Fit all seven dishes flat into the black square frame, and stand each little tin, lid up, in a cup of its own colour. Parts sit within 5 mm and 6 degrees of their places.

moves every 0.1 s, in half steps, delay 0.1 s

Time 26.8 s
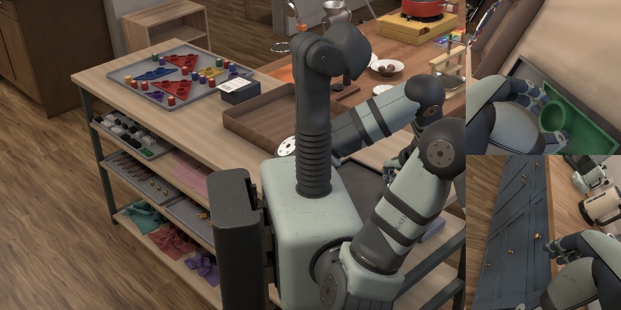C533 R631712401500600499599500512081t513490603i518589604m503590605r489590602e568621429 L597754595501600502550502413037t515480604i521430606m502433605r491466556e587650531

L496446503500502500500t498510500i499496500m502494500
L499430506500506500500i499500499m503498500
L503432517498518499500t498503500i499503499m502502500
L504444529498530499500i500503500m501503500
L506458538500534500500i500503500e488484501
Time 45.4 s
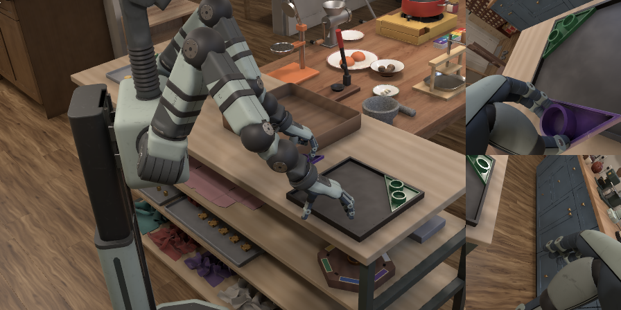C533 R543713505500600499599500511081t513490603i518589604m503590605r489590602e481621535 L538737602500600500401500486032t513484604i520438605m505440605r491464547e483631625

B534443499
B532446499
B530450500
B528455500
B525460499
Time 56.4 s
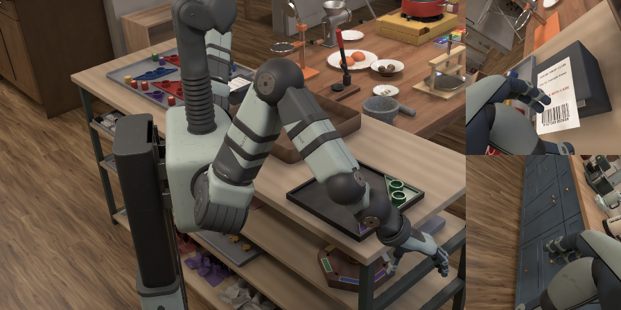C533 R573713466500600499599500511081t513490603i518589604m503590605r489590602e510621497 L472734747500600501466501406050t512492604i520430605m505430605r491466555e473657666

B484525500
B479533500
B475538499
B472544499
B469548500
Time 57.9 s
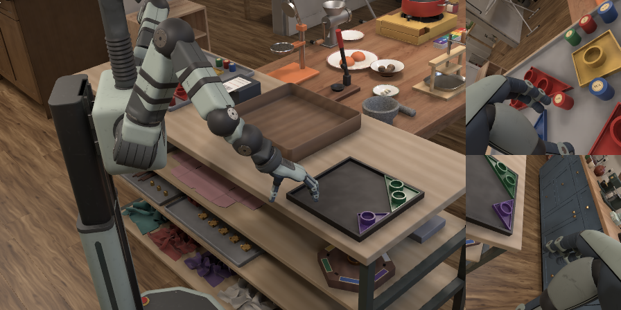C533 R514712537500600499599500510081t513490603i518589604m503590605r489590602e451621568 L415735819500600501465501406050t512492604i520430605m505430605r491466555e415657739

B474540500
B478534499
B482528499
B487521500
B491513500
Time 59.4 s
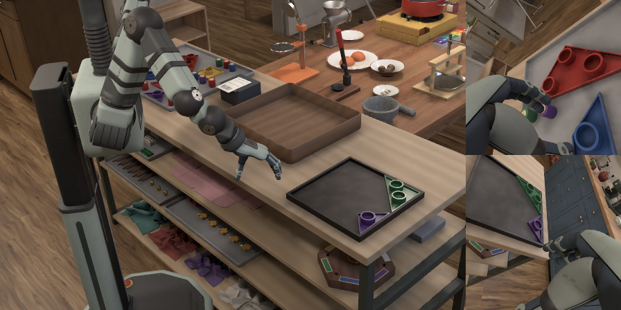C533 R498712557500600499599500510081t513490603i518589604m503590605r489590602e437621586 L399735839500600501465501406050t512492604i520430605m505430605r491466555e401657756

hold
L496514498
L496532500
L496546500
L496552500
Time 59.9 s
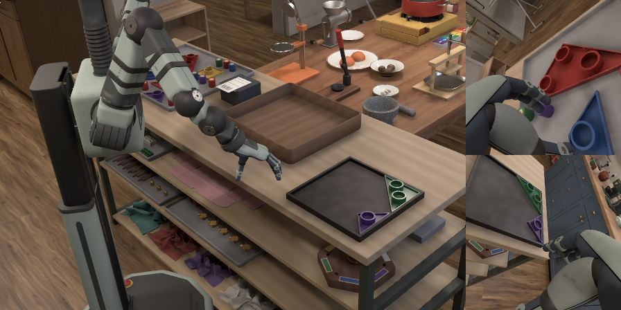C533 R498712557500600499599500510081t513490603i518589604m503590605r489590602e437621586 L399739839500600501465501406050t512492604i520430605m505430605r491466555e400660758

L494546499
L493534501500498500500
L494518499
hold
hold
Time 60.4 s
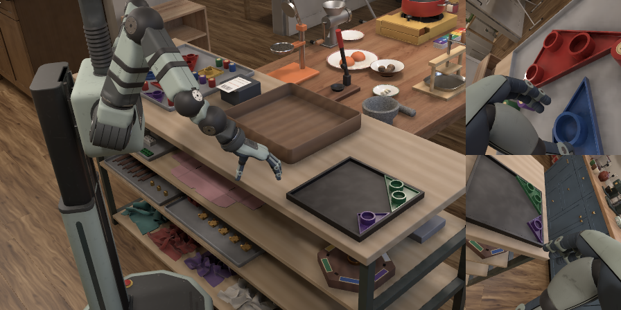C533 R498712557500600499599500510081t513490603i518589604m503590605r489590602e437621586 L398749840500600501466500406050t512492604i520430605m505430605r491466555e399666760

hold
L497510497503500499500
L497522497
L496528498
L498526499
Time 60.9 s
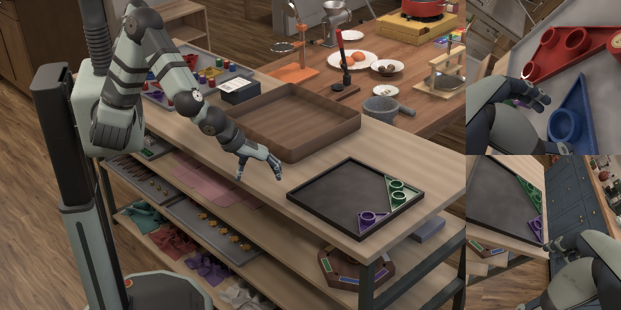C533 R498712557500600499599500510081t513490603i518589604m503590605r489590602e437621586 L398753840500600502466502406050t512492604i520430605m505430605r491466555e398668761

L497516497
L499502497
hold
hold
Lt501491500i498506500m498505500
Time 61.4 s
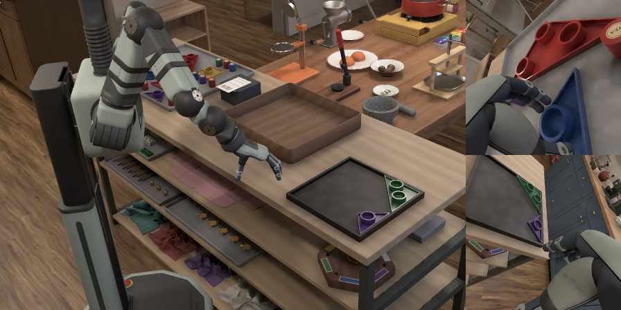C533 R498712557500600499599500510081t513490603i518589604m503590605r489590602e437621586 L398756839500600502466502406050t512492604i520430605m505430605r491466555e398669761

Lt502484501i499506501m498506502
Lt502479499i500512499m498512497
Lt504473493i500512498m500512497
Lt503472490i500512498m500512496
Lt503472490i500512498
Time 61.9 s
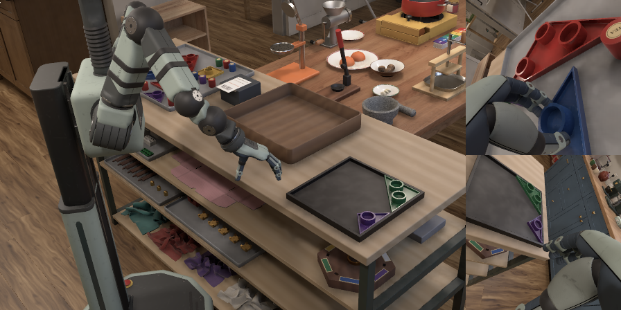C533 R498712557500600499599500510081t513490603i518589604m503590605r489590602e437621586 L397756840500600502466501406032t515480605i520435606m503436605r491466555e398669761

Lm500512496
hold
Lt501475491
Lm501511497
hold
hold
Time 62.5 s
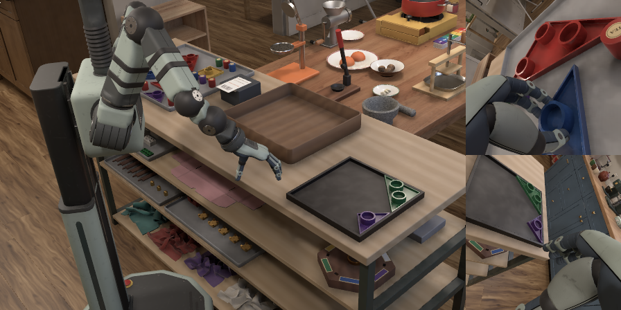C533 R498712557500600499599500510081t513490603i518589604m503590605r489590602e437621586 L397756840500600502466502406031t516479605i522434606m502437605r491466555e398669761

L499490497
L499480497
L499468497
L499458497
L497450497
L500444496
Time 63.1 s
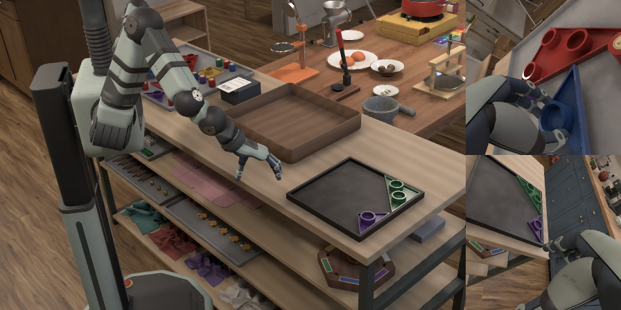C533 R498712557500600499599500510081t513490603i518589604m503590605r489590602e437621586 L398749839500600502466502406031t516479605i522434606m502437605r491466555e400664759

L510440489500502500500
L524440476500506500500
L548454454500512500500
L567472436500518500500
L578482428499520502500
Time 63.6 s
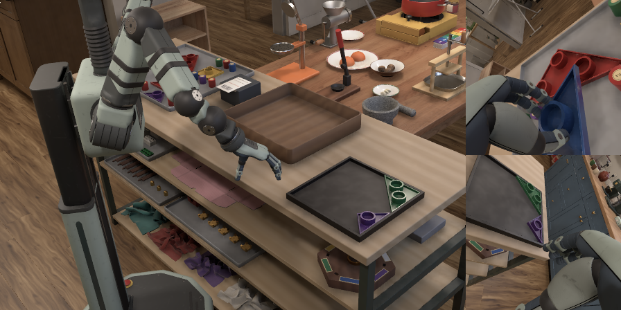C533 R498712557500600499599500510081t513490603i518589604m503590605r489590602e437621586 L407735831500600502458502409031t515479605i522434606m502437605r491466555e408652753

L578488426499520502500
L577492425500520500500
L575492424500520500500
L573490424500520500500
L573490424498520499500
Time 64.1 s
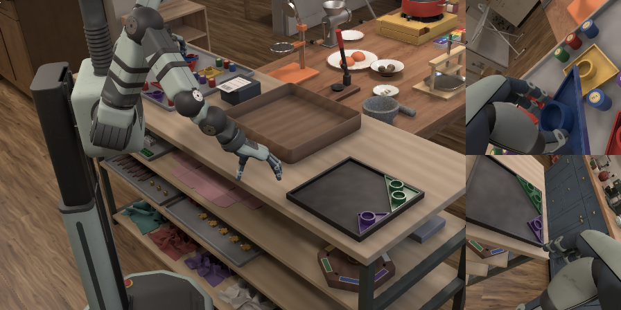C533 R498712557500600499599500510081t513490603i518589604m503590605r489590602e437621586 L427733812500600503444502417031t515479605i522434606m502437605r491466555e422642740

L573490424498520499500
L573492424500520500500
L572494421500520500500
L570494420499520502500
L573494419500520500500
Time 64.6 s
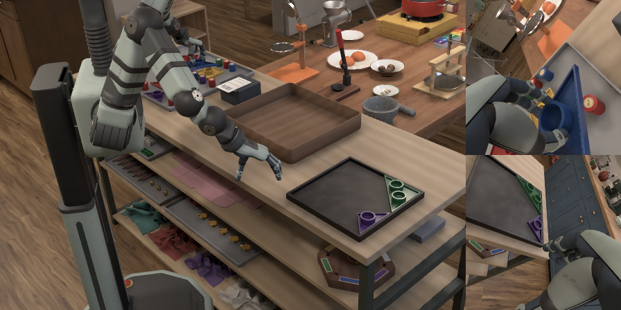C533 R498712557500600499599500510081t513490603i518589604m503590605r489590602e437621586 L449732789500600502428501431031t515479605i522434606m502437605r491466555e433637726

L570496420500520500500
L569496417500520500500
L569496417500520500500
L567496417500520500500
L567496418500520500500
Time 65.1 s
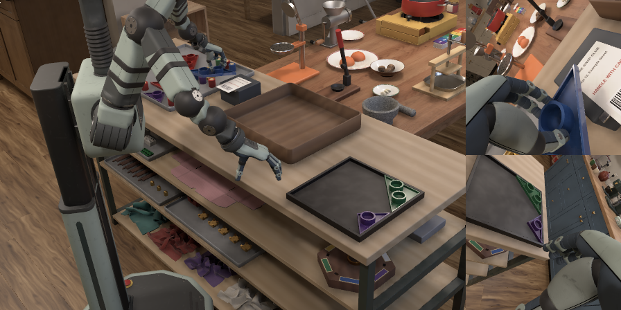C533 R498712557500600499599500510081t513490603i518589604m503590605r489590602e437621587 L469732767500600503416501446031t515479605i522434606m502437605r491466555e441635710

L567496418500520500500
L565496418500520500500
L564498415498520499500
L564498415500520500500e519512436
L563498417500520500500e519514436
